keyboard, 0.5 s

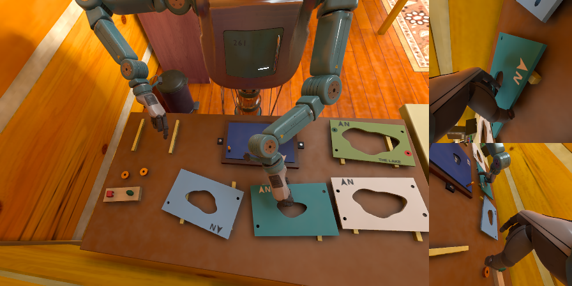R -276 584 361, -15 89 -44, 65 -25 -72, 45, tips 15 6 124, 15 88 125, 6 44 74. L 173 695 146, 55 84 1, 0 -1 100, 35, tips 15 -13 124, 16 -82 125, 6 -44 72. Base. Camera 722, -11 89 45, 99 12 0

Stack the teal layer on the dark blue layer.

R> x1 L> r43 s1 x15 thumb 0 -3 -1 index 0 2 -1 middle 0 0 -5
